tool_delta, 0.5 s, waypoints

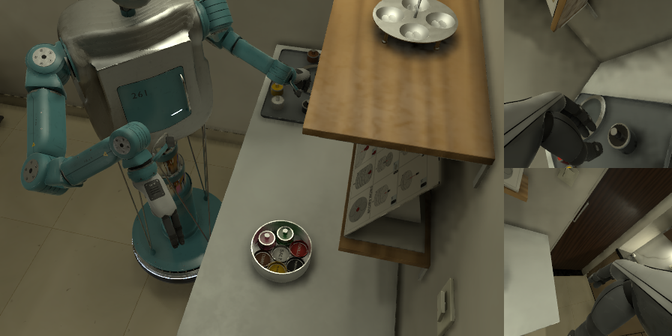R -212 927 584, 0 100 0, 47 0 -88, 96, tips 15 -12 123, 21 106 124, 4 106 125. L 168 1207 1342, 9 99 14, -63 16 -76, 19, tips 15 -30 124, 21 -63 125, 4 -64 125. Base. Camera 1319, -1 78 63, 100 2 0

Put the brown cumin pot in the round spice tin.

R500500500 L412321530504497474499t500500500i500500500 B500500500
